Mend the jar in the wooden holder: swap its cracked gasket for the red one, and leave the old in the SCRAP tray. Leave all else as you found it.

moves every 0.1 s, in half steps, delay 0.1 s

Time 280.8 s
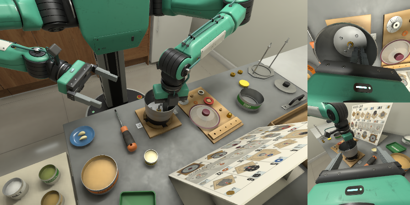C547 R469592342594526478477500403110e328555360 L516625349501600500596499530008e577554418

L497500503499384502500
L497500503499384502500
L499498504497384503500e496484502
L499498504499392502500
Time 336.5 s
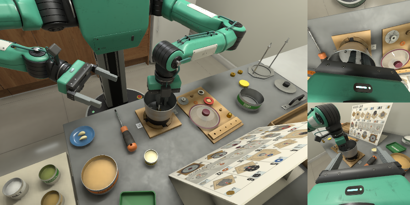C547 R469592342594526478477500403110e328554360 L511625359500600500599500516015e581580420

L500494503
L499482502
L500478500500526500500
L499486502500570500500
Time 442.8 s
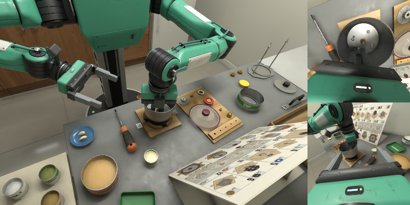C547 R469592342594526478477500403110e328554359 L506623344500600500600500503015e570584411

L507412529499502502539e521422510
L510412532e520414517
L511420533502496501500e516432516
L508448522502474501500e506462508
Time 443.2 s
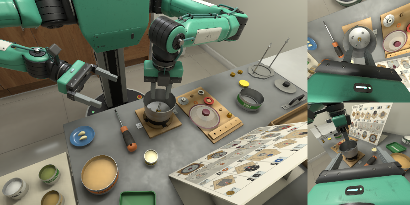C547 R469592342594526478477500403110e328554359 L508602350500600499600500503047e574566413

L502482510500452500500e502486504
L500500503500440500500
L502498501500442500500
L500496503500464500500
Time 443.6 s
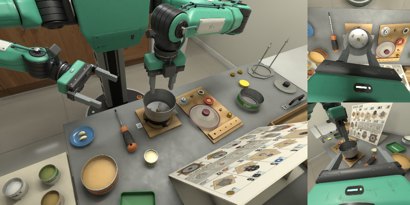C547 R469592341594526478477500403110e328554360 L509598351500600500593500537054e575561415

L500498503500486500500
hold
hold
L500500503500502500469
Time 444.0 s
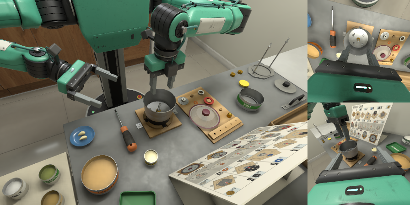C547 R469592342594526478477500403110e328554360 L509598351500600500588500547054e575560415

hold
hold
hold
L502498504500506500500
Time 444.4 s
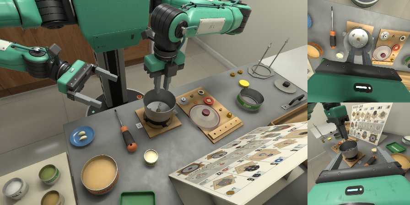C547 R469592342594526478477500403110e328554360 L509598351500600500589500546023e575561415

L502498504500542500500
L500498503499582502500
L500498503499602502500e498508496
L500498503500604500500
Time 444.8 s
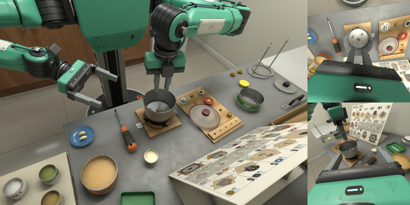C547 R469592342594526478477500403110e328554360 L509598351500600500600500508023e575562415

L500498503500606500500e497496497
L500500503500606500500e499478502
L503496503498606499500
L502496504500606500500e498496499
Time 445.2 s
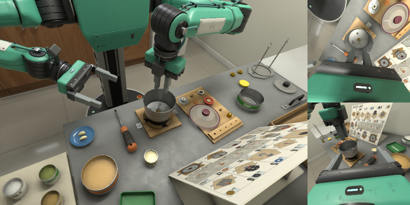C547 R469592342594526478477500403110e328554359 L509598351500600500577500436023e575560415

L502500504500606500500
L502498501499604502500
L500500503500604500500e498506499
L497504503500598500500
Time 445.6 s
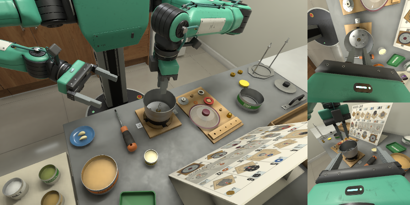C547 R469592342594526478477500403110e328554359 L509598352500600500520500402023e575561415

L483530504500564500500
L471558504
L469572505
L475568505e491534489
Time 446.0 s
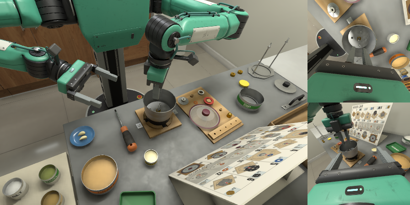C547 R469592342594526478477500403110e328554359 L505607352500600501473501404023e574565413

L485562506e494528495
L493554505
L500532503
hold
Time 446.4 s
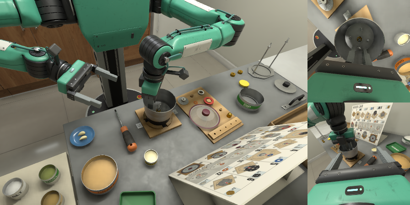C547 R469592342594526478477500403110e328554359 L502619352500600501474501404023e573571412

hold
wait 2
L500506503
L499514504
L499518504
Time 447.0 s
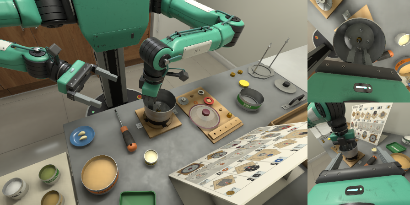C547 R469592342594526478477500403110e328554359 L502620352500600500474500403023e573572412

L500516503
L503514503
L503514503
L500508503
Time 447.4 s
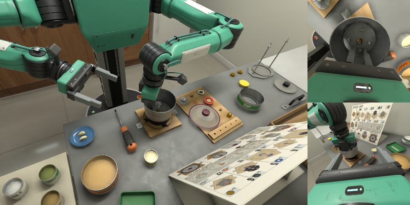C547 R469592342594526478477500403110e328554359 L502624352500600501474500403023e573574413

hold
hold
hold
L502498504
hold
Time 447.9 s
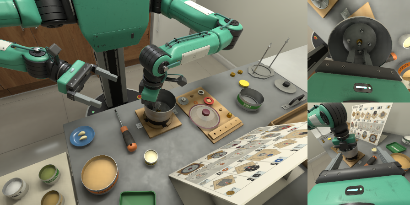C547 R469592342594526478477500403110e328554359 L502625352500600500474500403023e573575413

L502498507
hold
L502496504
L502494504
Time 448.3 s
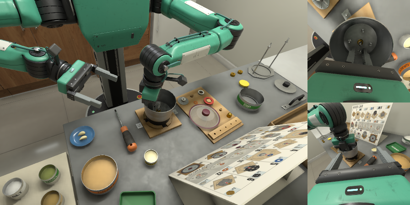C547 R469592342594526478477500403110e328554359 L502625353500600500474500403023e573575413

hold
L500496503
L500494503
L500494506
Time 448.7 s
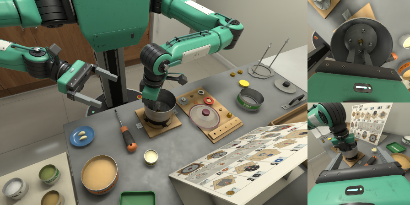C547 R469592342594526478477500403110e328554359 L502625353500600500474500403023e574575413

hold
hold
hold
hold
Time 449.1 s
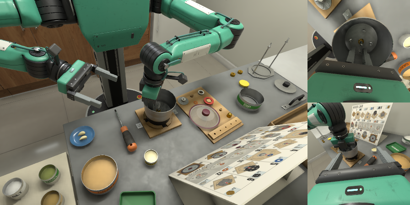C547 R469592342594526478477500403110e328554359 L502624354500600500474500403023e574575413

L502498504
hold
L502496504
L500496506
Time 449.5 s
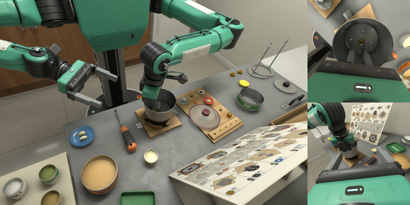C547 R469592342594526478477500403110e328554359 L502624354500600500474500403023e574575413

hold
L503498505
L503498505
hold
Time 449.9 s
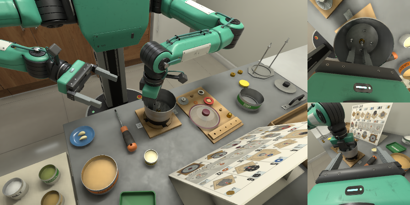C547 R469592342594526478477500403110e328554359 L502624354500600500474500404023e574574414

hold
hold
L498498496
L496500492500500500495
L494504495
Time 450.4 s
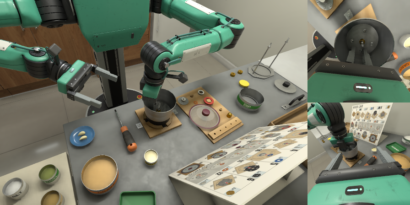C547 R469592342594526478477500403110e328554359 L502624354500600500474500403023e574575413

L493508502
L495506503
hold
hold
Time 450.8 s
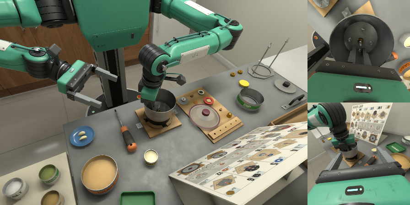C547 R469592342594526478477500403110e328554359 L501625353500600501474501403018e573575412

L500498503500500500482
hold
hold
hold
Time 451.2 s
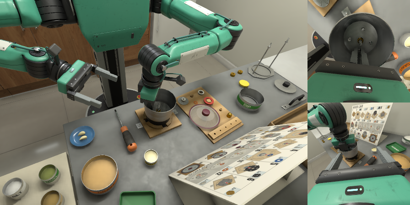C547 R469592342594526478477500403110e328554359 L501625353500600501474501404008e573575412

hold
L502498504
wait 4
L502500504500540500500
L502500504500578500500
L502498504500594500500
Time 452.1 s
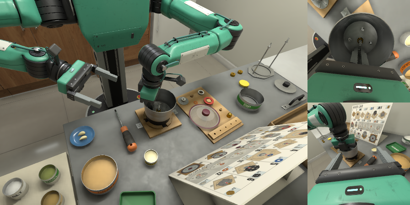C547 R469592342594526478477500403110e328554359 L501625353500600501464500407008e573575413

L502498501500594500500
L502498501500594500500e500494500
L500498503499596502500
L500500503499596502500
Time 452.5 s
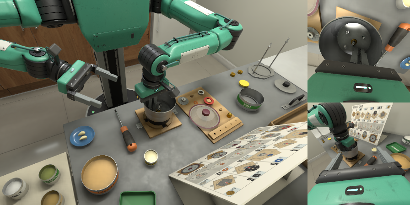C547 R469592342594526478477500403110e328554359 L501625353500600501413500451008e573575413

L500500503500596500500
L500498503500594500500e498494499
L500496503500588500500
L500496503500556500500
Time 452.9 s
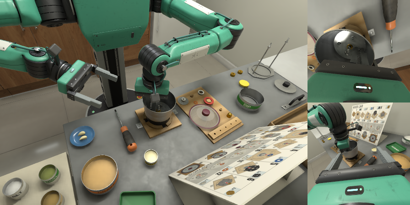C547 R469592342594526478477500403110e328554359 L501625353500600500401500510008e573574413

L500496503500514500500
L500496503500460500500
L500496503500418500500e498500499
L500496503500398500500
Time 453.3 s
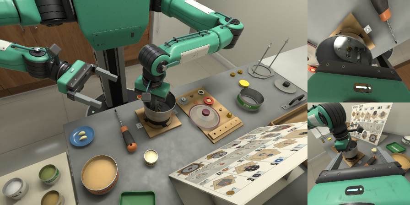C547 R469592342594526478477500403110e328554359 L501625353500600500405500531008e573574413

L500496503500394500500
L500498503498394499500e497502497
L500500503498394499500
L500498503500394500500
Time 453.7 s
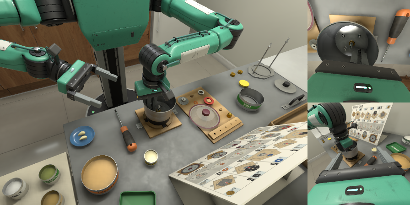C547 R469592342594526478477500403110e328554359 L501625353500600500410500457008e573574413

L500498503500394500500
L500498503500394500500e498504499
L500500503500394500500
L500498503500394500500
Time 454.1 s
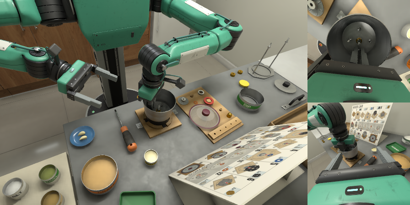C547 R469592342594526478477500403110e328554359 L501625353500600500457500410008e573576413

L500498503500394500500e498506499
L500498503500394500500
L500498503500392500500
L500498503500394500500e498504499
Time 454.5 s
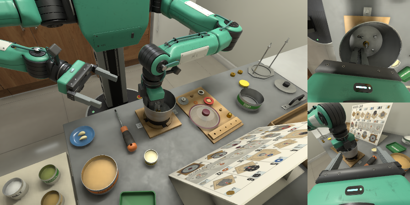C547 R469592342594526478477500403110e328554359 L501625353500600500541500409008e573577413

L500500503500394500500
L500498503500394500500
L500498503500392500500
L500498503499392502500e500504500
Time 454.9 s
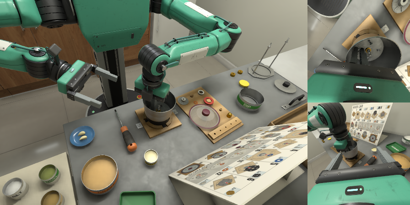C547 R469592342594526478477500403110e328554359 L501625353500600500593500464008e573578413

L500498503498394499500
L500498503500394500500
L502498501500394500500
L503498503500394500500
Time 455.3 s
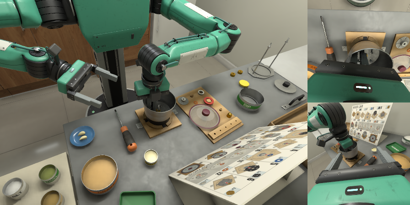C547 R469592342594526478477500403110e328554359 L501625353500600500591500541008e573579413

L500498503498394499500
L500498503498394499500e497510500
L500500503500400500500
L500498503499436502500
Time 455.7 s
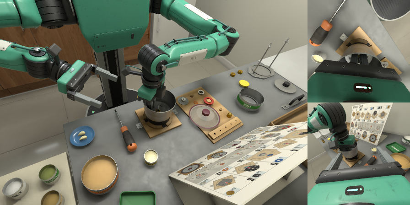C547 R469592342594526478477500403110e328554359 L501625353500600500546500589008e572582413

L500500503
hold
L502498501500500500500
L502498501500500500511
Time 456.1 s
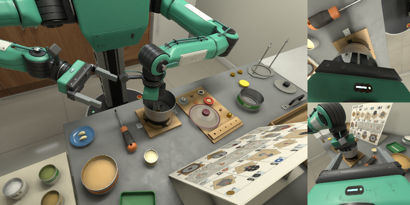C547 R469592342594526478477500403110e328554359 L501625353500600500509500600008e572583413

hold
hold
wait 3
L502496504
L502488504
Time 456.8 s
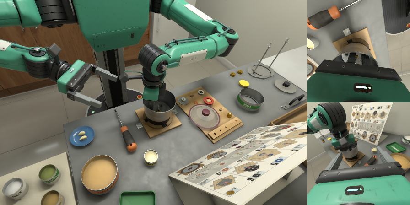C547 R469592342594526478477500403110e328554359 L501625353500600500509500600019e572583413

L500476503
L502462501e500472494
L504448501e501466496
L517432499e506446500
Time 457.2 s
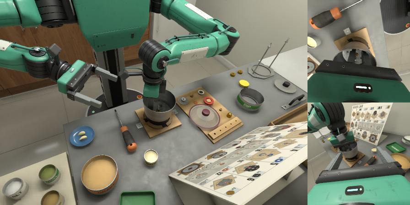C547 R469592342594526478477500403110e328554359 L501622353500600500509500600019e572580412

L525418495500500500535e510430503
L532410493e511424509
L532414493500506500500e510418513
L521444497500536500500e507444511
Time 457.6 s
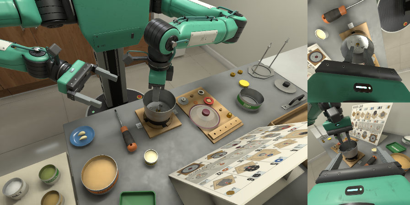C547 R469592342594526478477500403110e328554359 L506605352500600500509500600042e574566413

L509478502500570500500
L502500504500588500500
L502500501500590500500
L500498503500590500500
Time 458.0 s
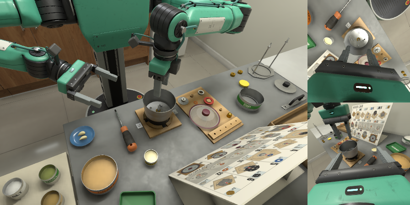C547 R469592342594526478477500403110e328554359 L508598351500600500549500587054e575560415

L499498504500584500500e500500500
L500500503500554500500
hold
hold
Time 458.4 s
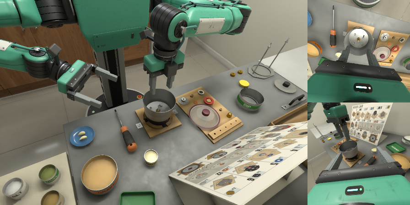C547 R469592342594526478477500403110e328554359 L508598351500600500588500548054e575560415

hold
R502498504
R510502506500500503500
R525510511499500504500
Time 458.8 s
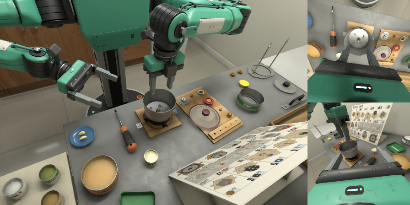C547 R469592342594526478477500403110e328554359 L508598351500600500588500547054e575561414

R542516515499502504500e556480455
R556520524e575476445
R564518533e587480443
R563514540e586488447
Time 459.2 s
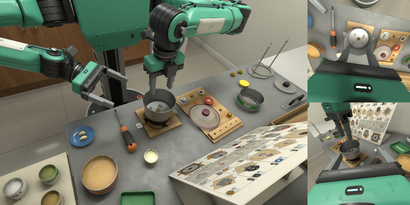C547 R477596344593528477476499403110e338550351 L508598351500600500588500547054e575560415

R555510541500500497500e577494455
R543506536501498496500e567498467
R526502525
R511498512
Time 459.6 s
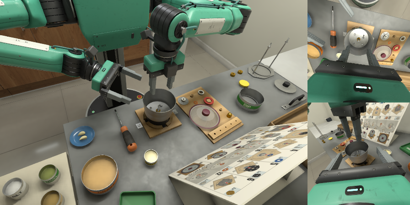C547 R490599352594526478477500403110e355548342 L508598351500600500588500547054e575560414

R502498504
hold
hold
R509536505
R516574509500500497500
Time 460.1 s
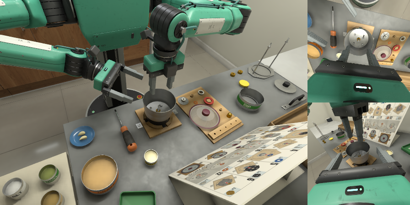C547 R490599353594526478477500403110e357548341 L508598351500600500588500547054e575560414

R519590508
R520586507
R530564504
R540544499
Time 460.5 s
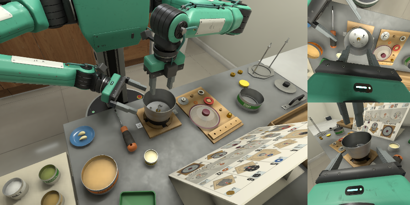C547 R494615354594525478477500403110e363563336 L508598351500600500588500547054e575560414

R549526494
R552518491
R546510492e552502488 L500498503e497502500
R536508494e543500492 Le497512497
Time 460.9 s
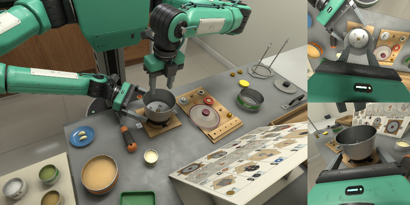C547 R502622353594525478477500403110e374569333 L508598351500600500588500547054e575560414

R531506495
R528504495
R518504497
R507500501
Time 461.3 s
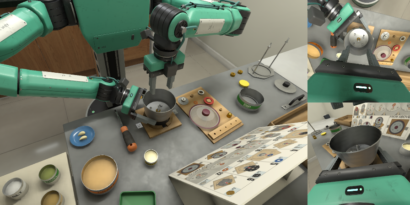C547 R510624351594525478477500403110e382570331 L508598351500600500588500547054e575562414

hold
R500498503500500500493
hold
R500498503500500500493
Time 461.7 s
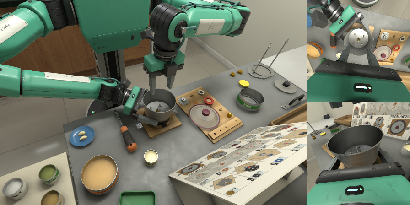C547 R512625350594525478477500403110e383570331 L508598351500600500588500547054e575562414

hold
hold
R499498502500500500504
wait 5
R500498503
hold
hold
R500492503
R500488503
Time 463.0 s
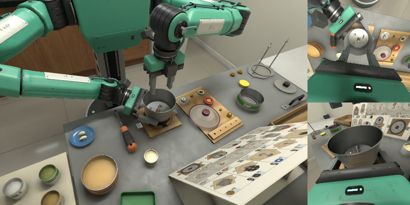C547 R512625350594525478477500403105e383570331 L508598351500600500588500547054e575562414

R500488503
hold
hold
hold
